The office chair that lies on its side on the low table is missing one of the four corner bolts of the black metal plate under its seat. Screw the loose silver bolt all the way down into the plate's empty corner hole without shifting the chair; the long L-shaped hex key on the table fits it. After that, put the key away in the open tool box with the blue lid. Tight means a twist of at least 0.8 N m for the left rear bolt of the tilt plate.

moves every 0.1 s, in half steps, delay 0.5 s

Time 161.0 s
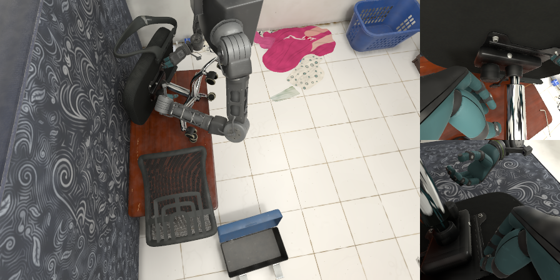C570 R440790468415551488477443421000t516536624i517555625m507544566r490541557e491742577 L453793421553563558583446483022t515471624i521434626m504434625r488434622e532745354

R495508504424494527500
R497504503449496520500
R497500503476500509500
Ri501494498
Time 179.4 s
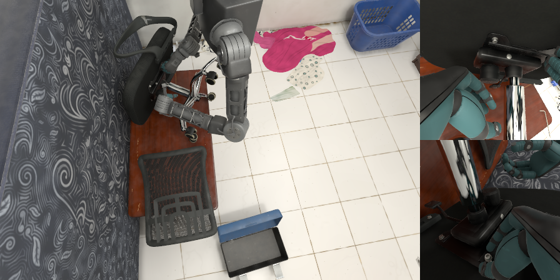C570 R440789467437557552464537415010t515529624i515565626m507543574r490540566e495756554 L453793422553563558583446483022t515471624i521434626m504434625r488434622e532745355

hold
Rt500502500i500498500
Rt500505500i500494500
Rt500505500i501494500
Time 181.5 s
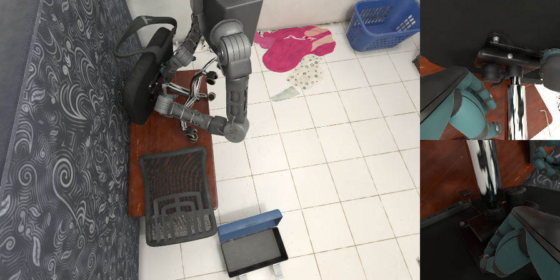C570 R440789466444547568467563429000t515535624i516555625m507544567r490540559e493762534 L453793421553563557583446483022t515471624i521434626m504434625r488434622e532745355

R502502509428492526500
R501504507432492525500
R501506507434492524500
R501506507434492524500
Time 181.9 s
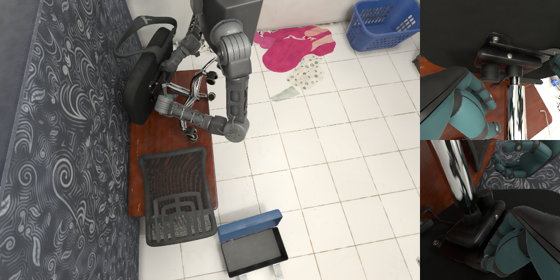C570 R440789467430562534464511407000t514536624i516556626m507544564r490542557e495753559 L453793421553563558583446483022t515471624i521434626m504434625r488434622e532745355

R500506506431494527500
R500508506425494529500
R498508504421492530500
R498510504419490528500
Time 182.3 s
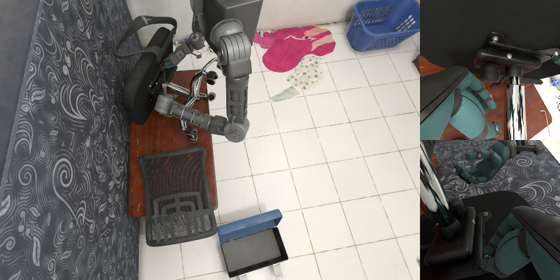C570 R440789468418557500472459413000t514536624i516556626m507545563r490542556e493743575 L453793421553563558583446483022t515471624i521434626m504434625r488434622e532745355

R497510503419492528500
R496510501422494529500
R494508500444496521500e500542419
Rt504510497m500500499r500501500
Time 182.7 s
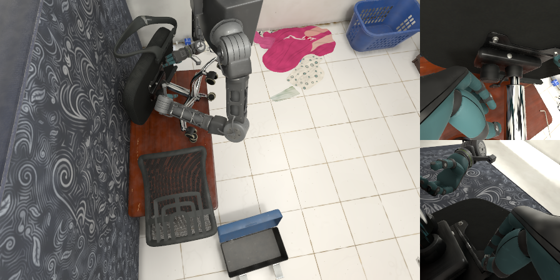C570 R441789468410534472488419442000t514537624i516556626m507545563r490542556e487744575 L453793421553563558583446483022t515471624i521434626m504434625r488434622e532745355

hold
hold
Rt503509497i501490496
Rt501504499i501496499
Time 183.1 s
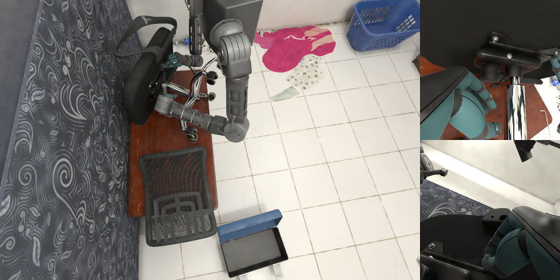C570 R440790468410494457509401495000t513537624i516556626m507545563r490542556e483756556 L453793421553563557583446483022t515471624i521434626m504434625r488434622e532745355

Rt499499500i500501500
Rt500497500i500503500
Rt500495500i499504500
Rt501492500i499508499m500498503r500498504
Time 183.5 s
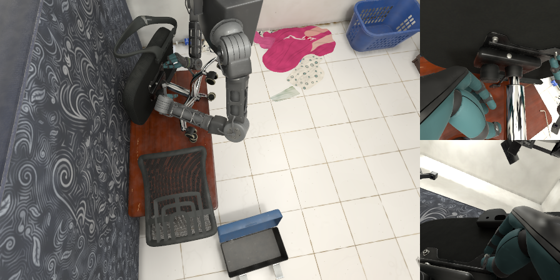C570 R440790469410492457510401497000t515537624i516556626m507545563r490543556e483756555 L453793421553563558583446483022t515471624i521434626m504434625r488434622e532745355

Ri499508499m500499507r500497506
Rt500497501i499504500m500499505r500497507
Rm500500503r500499506
R503500497t500501500m499501504r500500504
R506500498502500499500r500500503
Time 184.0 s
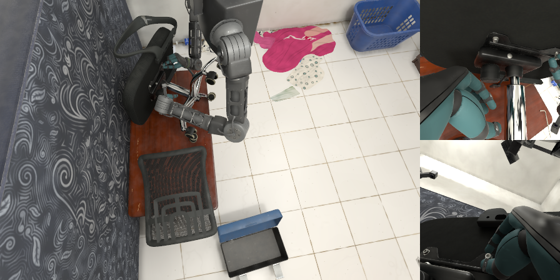C570 R440790468410492457510401497004t514533624i516560626m507545563r490543556e483756555 L453793421553563558583446483022t515471624i521434626m504434625r488434622e532745355

R509496498529504488500m500501504
R507492496568508475500
R504488499592510467500m500500502
R502488499598510465500
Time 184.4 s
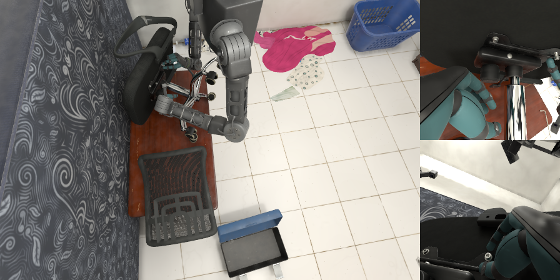C570 R440790468410492457510401497011t514528625i515566626m507543568r490540564e483756555 L453793421553563558583446483022t515471624i521434626m504434625r488434622e532745355

R501488492590508467500
R503490487575504471500m500500501e563468531
R501492489563504476500
R500494494560504478500
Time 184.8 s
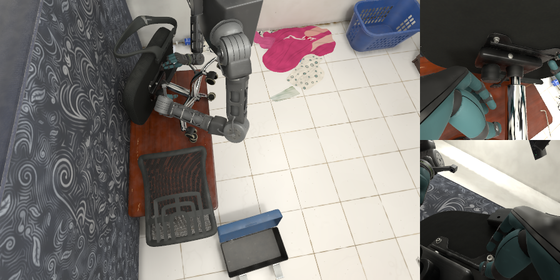C570 R441790468409515462498405468010t515529624i515566626m507544572r490540566e485752563 L453793421553563558583446483022t515471624i521434626m504434625r488434622e532745354

R498494494559504480500e551510473
R496496493557506481500e511524467
R495498491559506480500e474538459
R495500491566506476500e454552439
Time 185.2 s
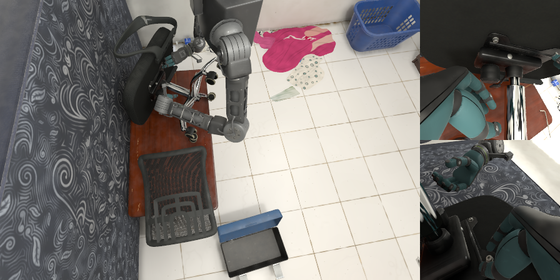C570 R441790467414550487477441422010t515529624i515565626m506544574r490540566e494742576 L453793421553563558583446483022t515471624i521434626m504434625r488434622e532745355

R495502491582508470500e470568395
R494504490595508464500e490574352
R493506488602508459500e493566323
R491504489590508464500
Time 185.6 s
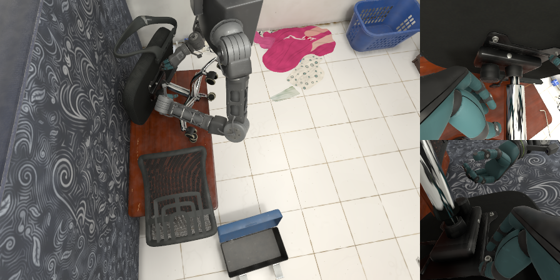C570 R441789467422562514467480408010t515529624i515565626m506544574r490540566e503744571 L453793421553563558582446483022t515471624i521434626m504434625r488434622e532745354

R493500495553506479500
hold
hold
R501502504500500500500
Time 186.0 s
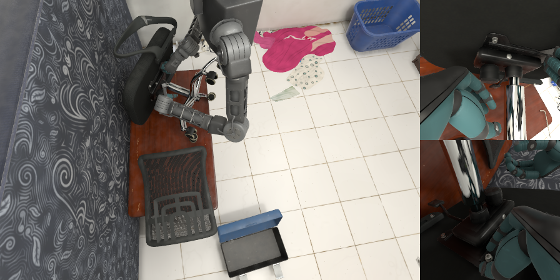C570 R440789467437556554464541416010t515529624i515565626m506544574r490540566e498756552 L453793422553563558583446483022t515471624i521434626m504434625r488434622e532745355

Rt500504501i501494500
hold
R501500502t500504500i501493500
Rt500506500i500493500
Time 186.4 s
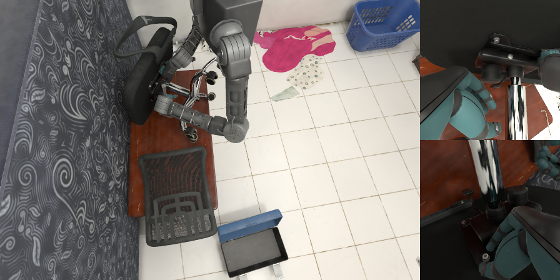C570 R439789467446543572469569435010t515529624i515565626m506544574r490540566e495762531 L453793422553563558583446483022t515471624i521434626m504434625r488434622e532746354

Rt500506500i500494500
Rt500505500i500498499
Rt500502499i501494498
R498500501t501507497i502490497m500500499r500500499
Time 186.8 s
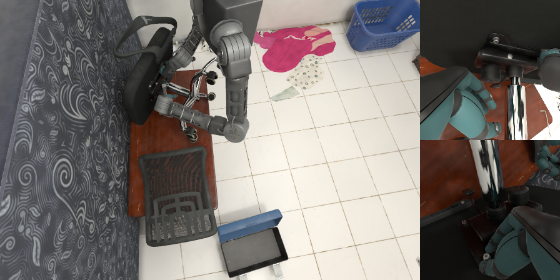C570 R439789467446543572469569435005t515532625i516560626m506544574r490540566e495762531 L453793421553563558583446483022t515471624i521434626m504434625r488434622e532746354

Rt501511496i502486496m500500497r500500497
Rt501512496i503485495
Rm500500497r500500497
Ri502486495m500500497r500500497
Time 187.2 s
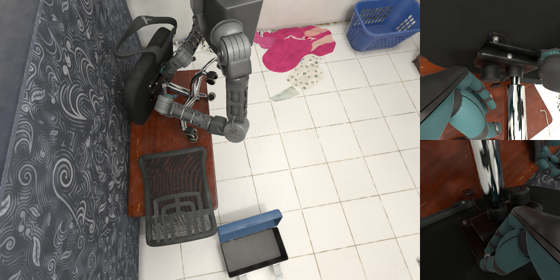C570 R440789467446543572469569435000t515536625i516558626m506544574r490540566e495762532 L453793421553563558583446483022t515471624i521434626m504434625r488434622e532746354

Rt500508498i500490497m500500497
Rt500505499i500493498m500500497r500500497
R498498501488498505500m500500497r500501498
R498494504459496516500
R502492509431494527500t500507498r500502499
